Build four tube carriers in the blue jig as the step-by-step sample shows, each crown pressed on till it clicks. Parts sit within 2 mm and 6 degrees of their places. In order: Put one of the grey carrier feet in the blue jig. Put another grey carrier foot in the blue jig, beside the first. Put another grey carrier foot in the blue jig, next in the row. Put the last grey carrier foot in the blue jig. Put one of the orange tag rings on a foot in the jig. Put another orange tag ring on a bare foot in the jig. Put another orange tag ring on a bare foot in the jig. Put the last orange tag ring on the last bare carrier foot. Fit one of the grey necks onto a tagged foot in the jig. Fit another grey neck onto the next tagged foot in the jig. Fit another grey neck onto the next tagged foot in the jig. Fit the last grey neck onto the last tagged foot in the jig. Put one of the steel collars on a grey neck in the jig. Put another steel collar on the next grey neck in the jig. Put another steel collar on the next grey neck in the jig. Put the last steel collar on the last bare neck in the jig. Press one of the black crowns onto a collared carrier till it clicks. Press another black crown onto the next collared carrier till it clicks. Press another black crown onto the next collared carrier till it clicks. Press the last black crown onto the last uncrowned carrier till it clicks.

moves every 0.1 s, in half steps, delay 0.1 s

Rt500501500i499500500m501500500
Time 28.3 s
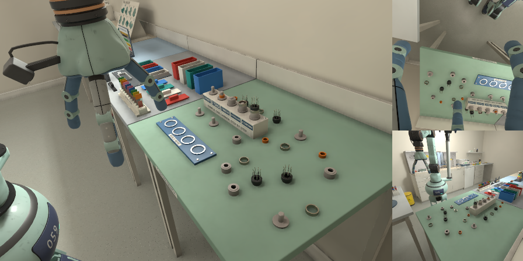C533 R464550336499600500479500598142t500418647i571541647m429541647e383463353

R511508496500502500500t500512500i490494500m510494500
R526518491500504500500
R544530482500506498500t500511500i491495500m509495500
R558542477500510498500t500507499i491495499m509495499
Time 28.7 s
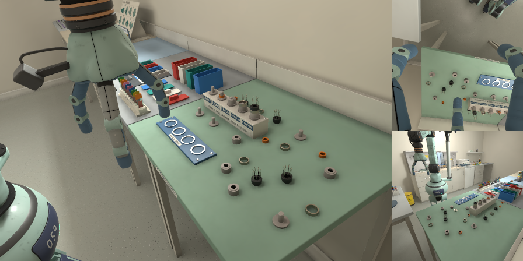C533 R467553335500600500481500598126t500429647i562535647m438535647e386464352

R568550475500512500500t500506500i491495500m509495500
R572552473500512500500t500505500i491495500m509495500
R575552472500512498500t500506500i490494500m510494500
R575554470500512498500t500507500i490494500m510494500
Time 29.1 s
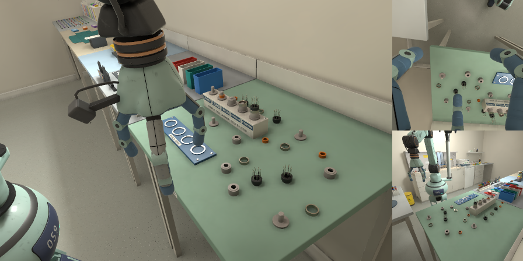C533 R482564329499600500489500599106t500436647i552530647m448530647e403468348

R573552472498512498500t500508500i490494500m510494500
R569550473498512500500t500508500i490494500m510494500
R560544477500510500500t500508500i490494500m510494500
R548534483500506498500t500508500i490494500m510494500
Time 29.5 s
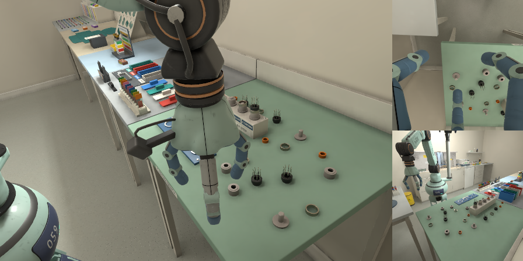C533 R498575323499600500498500600082t500446647i540523647m460523647e420476344

R529520489498504498500t500508500i489494500m511494500
R511508496t500511500i489494500m511494500
Rt500512500i489494500m511494500
Rt500512500i489494500m511494500
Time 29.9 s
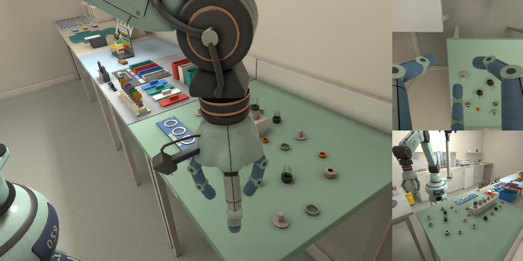C533 R503579321500600500501500600056t500457647i528516647m472516647e428480341

Rt500512500i490494500m510494500
Rt500513500i495497500m505497500
Rt500513500i496498500m504498500
Rt500502500i497498499m503498499
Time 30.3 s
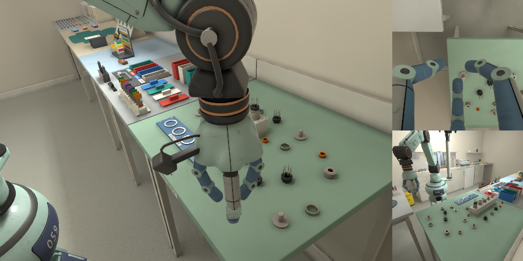C533 R503579321500600500501500600031t500472647i518511647m482511647e427480341

Rt500507497i488493495m512493495
Rt500503500i499500500m501500500
Rt500509497i493496496m507496496 B505503500
Rt500514495i487492492m513492492 B517508500
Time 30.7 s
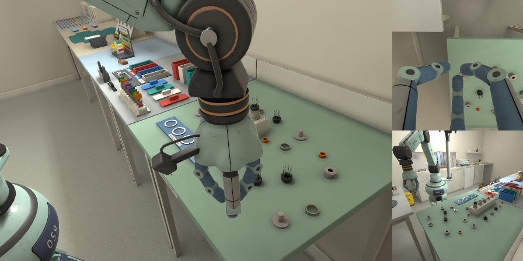C533 R503579321500600500501500600017t500479646i512507645m488507645e427480341

Rt500501501i504502502m496502502 B531515500
Ri508504504 B542521500
Ri510507505m490507505 B548524500
B547523500
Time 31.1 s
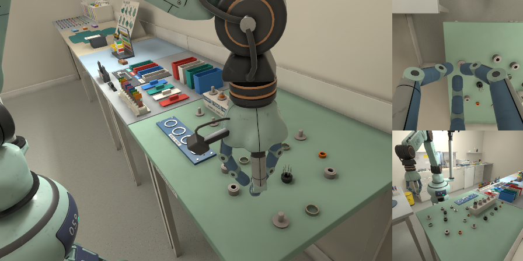C533 R516579331500600500501500600016t500482646i514507646m486508646e437480350

B541520500
B530515500
B517509500
hold
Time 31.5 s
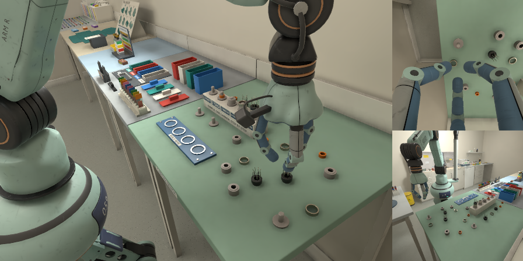C533 R531579343499600499501501600022t500481647i517510647m483510647e453480362

hold
hold
hold
hold
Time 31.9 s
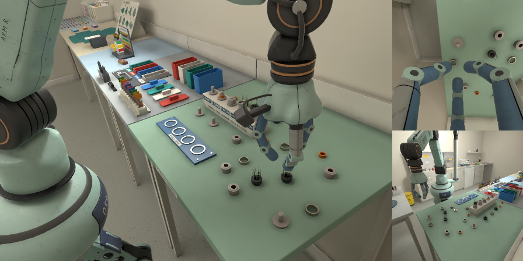C533 R530578342500600500501500600022t500481647i517510647m483510647e454480363

hold
hold
R500518500
R502538500
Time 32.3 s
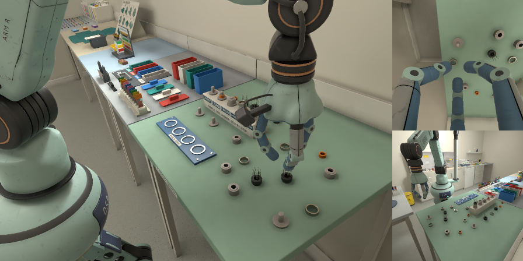C533 R530579342500600500501500600022t500481647i517510647m483510647e454480363

R502558500
R500570500
R500580500
R502584500
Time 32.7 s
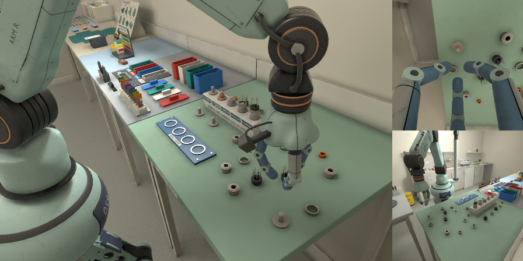C533 R531593343500600500501500600022t500481647i517510647m483510647e459484362

R502586502
R502584502
R500572500
R500558500
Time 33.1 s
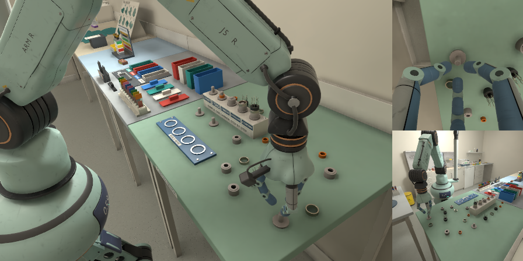C533 R531611343499600500501500600022t500481647i517510647m483510647e467491361

R500540500
R500526500
R500510500
hold
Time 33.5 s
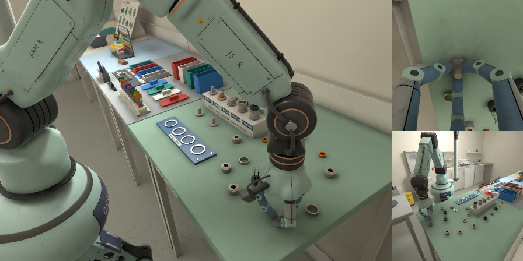C533 R531619343500600500501500600022t500481647i517510647m483510647e471496360

R500500500
Rt500506500i496497500m505497500
hold
Ri495497500
Rt500506500i495497500m505497500
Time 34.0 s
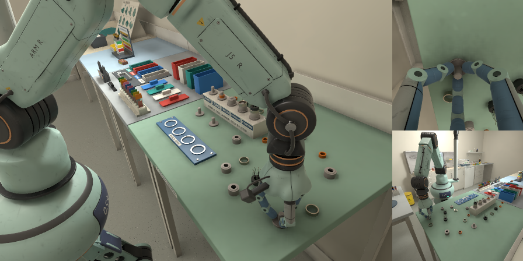C533 R531619343500600500501500600014t500486647i514508647m487508647e471496360

Rt500505500i495497500m505497500
Rt500506500i495497500m505497500
Rt500503498i496498497m504497497
Rt500506496i491495494m508495494
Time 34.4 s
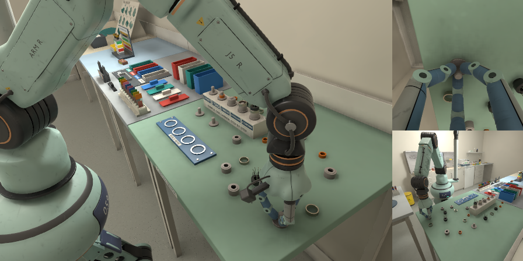C533 R531619343500600500501500600008t500489648i511506648m489506648e471496360

Rt500509494i488493492m512493492
hold
R500492500
R498480502t500508496
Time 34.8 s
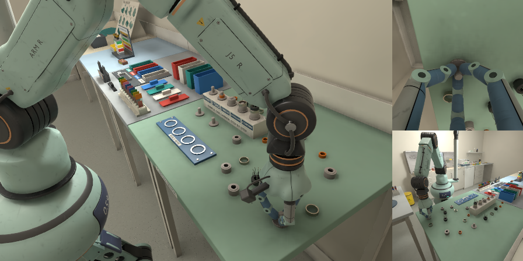C533 R531619343500600500501500600007t500490646i511506647m490506647e471496360

R489472516
R476468538
R462470560
R450474578
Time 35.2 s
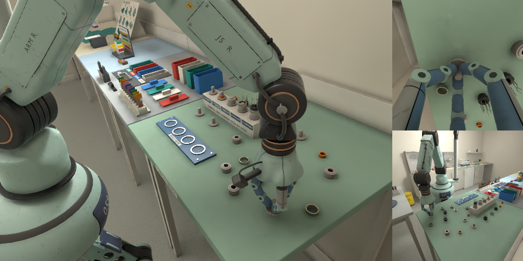C533 R527613349500600500501500600007t500490646i511506647m490506647e467491362

R444480589
R441486592502500500500
R441490594
R441492592
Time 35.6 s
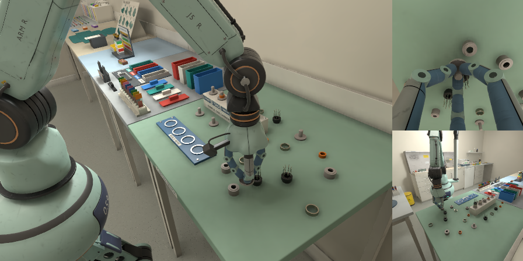C533 R515609368501600500501500600007t500490646i511506647m490506647e458483371

R441494592
R441496594
R441498594
R441502592
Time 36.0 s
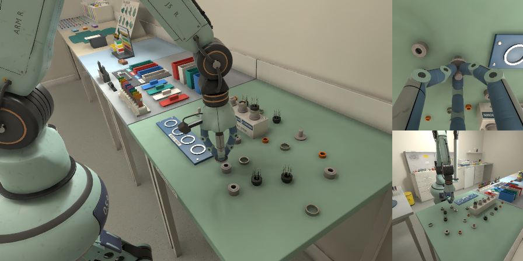C533 R502608388501600499501501600007t500490646i511506647m490506647e450477379

R444504587
R450508578
R461512564
R471516543
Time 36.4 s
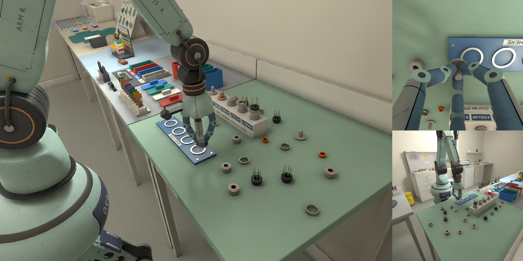C533 R490609406501600499501501600007t500490646i511506647m490506647e445475386

R483514525
hold
R500502502
hold
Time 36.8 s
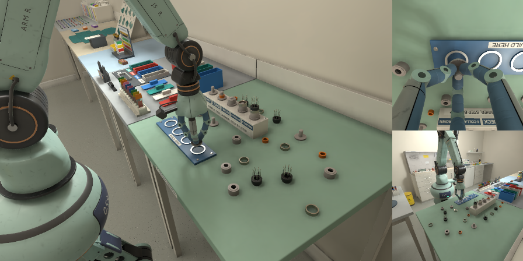C533 R487611411500600500501500600007t500490646i511506647m490506647e445476390

hold
R503516496
R503530494
R503526496
R500516498
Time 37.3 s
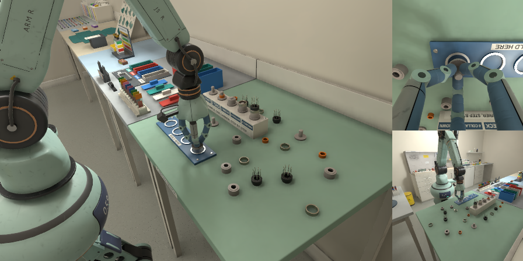C533 R488615411500600500501500600007t500490646i511506647m490506647e448478390

R498510500
R500508500t500506497i491496495m509495495
R500504500t500502499i497499499m503498499
R500502500t500499500i501501500m499501500
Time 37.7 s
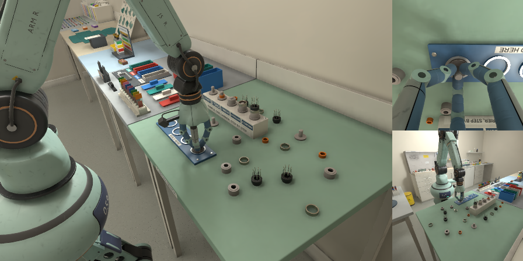C533 R488617410500600500501500600007t500490646i511506647m490506647e450479391

Rt500497500i503501500m497502500
Rt500495500i504502500m495502500
Rt500491500i506504500m493504500
Rt500493500i504503500m495502500
Rt500496500m498501500
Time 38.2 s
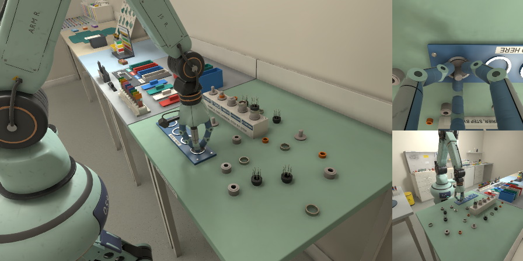C533 R488618410500600500501500600017t500484647i515508647m485508647e450479391

R500496500
R500484500
R502468500
R514450501
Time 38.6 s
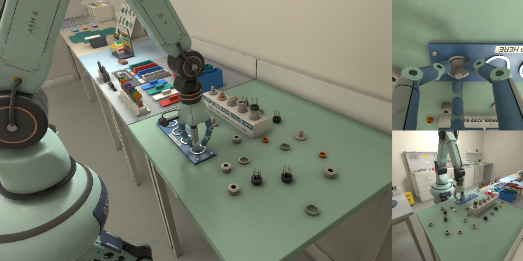C533 R488616410500600500501500600023t500480647i517510647m483510647e449479391

R532440502
R560446506
R582456508
R594468508
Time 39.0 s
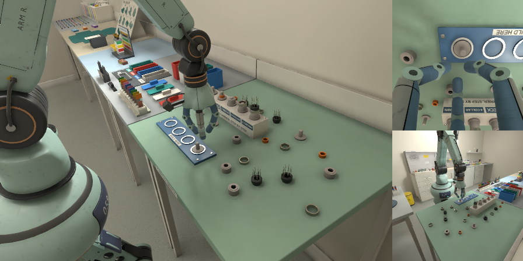C533 R495605411500600500501500600023t500480647i517510647m483510647e444476388

R598478509
R600486510
R600492510
R602498508
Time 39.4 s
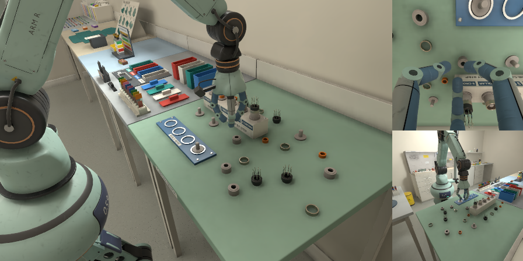C533 R516599413500600500501500600023t500480647i517510647m483510647e454482389

R600504508
R600508510
R598512509
R600518510
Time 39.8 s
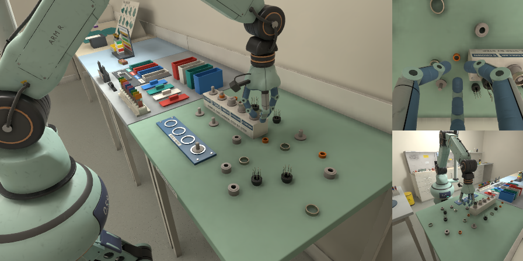C533 R538599415499600500501500600023t500480647i517510647m483510647e467494392

R596524509
R584532508
R568536505
R544536505
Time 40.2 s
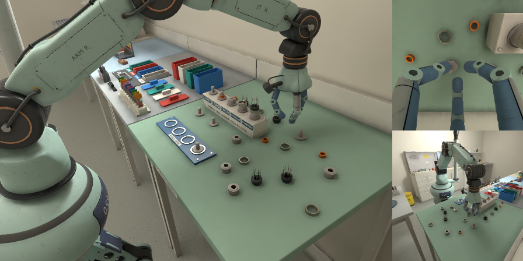C533 R559605417499600500501500600023t500480647i517510647m483510647e481514394

R524532503
R510518502
hold
hold
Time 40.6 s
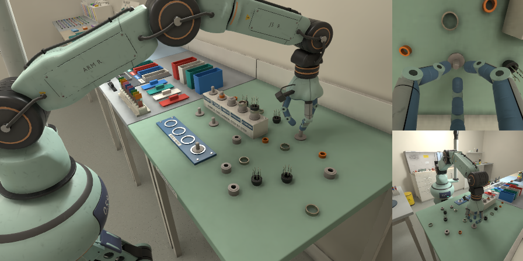C533 R565611417500600500501500600023t500480647i517510647m483510647e485524395

R500500500
R500504500
R504520499
R507538497
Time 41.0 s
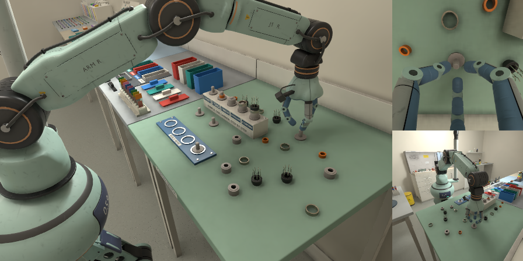C533 R565611417500600500501500600023t500480647i517510647m483510647e485524395

R507538497
R502526498
R498514500
R500504500
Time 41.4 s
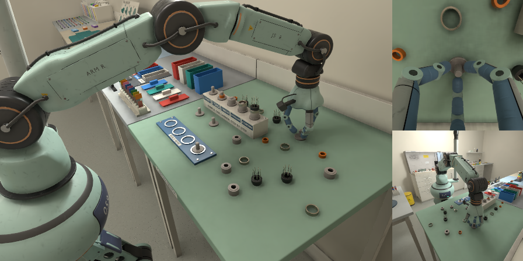C533 R567618417500600500501500600023t500480647i517510647m483510647e487529395

hold
Rt500505500i495497500m505497500
hold
Rt500505500
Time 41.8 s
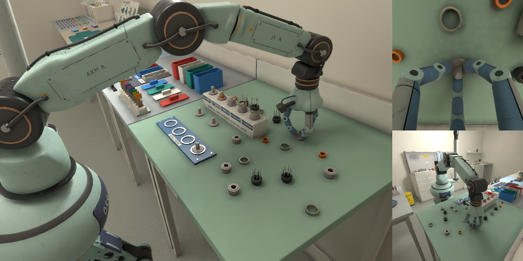C533 R567619417500600500501500600019t500482647i515509647m485509647e487529395

Rt500505500i495497500m505497500
Rt500505500i495497500m505497500
Rt500505500i495497500m505497500
Rt500501499i497499498m503499498
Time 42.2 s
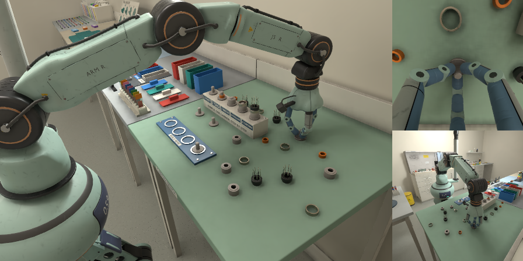C533 R567619417500600500501500600009t500487647i511506648m489506648e487529395

Rt500504498i493496496m507497496
Rt500507496i489494493m511494493
Rt500509496i488493493m512493493
R500498500
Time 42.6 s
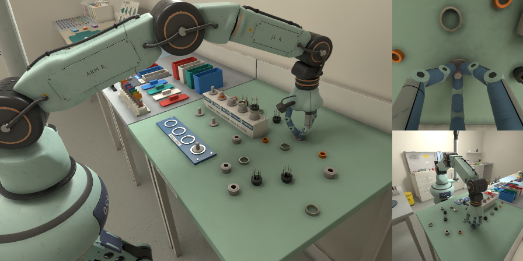C533 R567619417500600500501500600007t500488647i510506647m490505647e487529395

R498488500
R492476498
R471472492
R445474487
